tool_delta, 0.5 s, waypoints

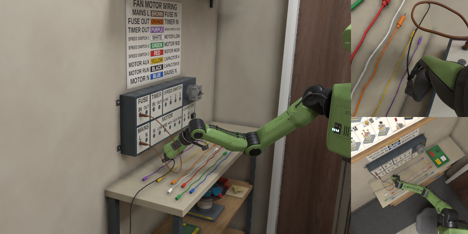R -9 596 1537, -15 62 77, -83 35 -44, 0, tips 18 39 105, 18 61 107, 6 45 64, -10 42 56. Base. Camera 647, 1 25 97, 100 -2 0

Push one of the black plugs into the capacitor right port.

R521460477498477475500t501506497i501494497m500500500r500500500 B500500500
